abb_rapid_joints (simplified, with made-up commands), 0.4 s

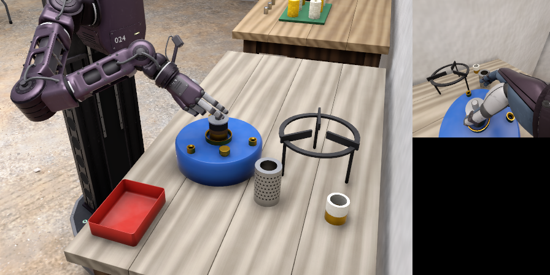R joints 58 48 -55 119 40 -65 102, 550 -79 970, 26 66 -70, 93 -36 0, 75, tips 13 -5 105, 20 83 106, 6 83 105, -8 34 55, -18 33 50. Torso joints 605. Base. Camera 1173 -723 1474, -59 59 -55, 72 70 -3
MoveAbsJ [58.5,47.8,-55.5,118.7,39.7,-65.1,101.9], v10, fine, tool0;
g_MoveTo 75.2;
Set_thumb [13.0,-4.8,104.7];
Set_index [20.2,82.9,105.6];
Set_middle [5.6,83.2,105.3];
Set_ring [-8.2,33.9,55.4];
Set_little [-18.3,33.2,49.7];
Set_torso [605.4];
Set_base [0.0,0.0,0.0];

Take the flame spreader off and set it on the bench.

MoveAbsJ [58.1,48.1,-55.5,119.2,39.8,-64.7,101.7], v10, fine, tool0;
g_MoveTo 75.5;
Set_thumb [13.1,-5.4,104.6];
Set_index [20.2,82.7,105.6];
Set_middle [5.5,83.2,105.4];
Set_ring [-8.2,34.0,55.5];
Set_little [-18.2,33.2,49.8];
Set_base [0.2,-0.1,0.0];
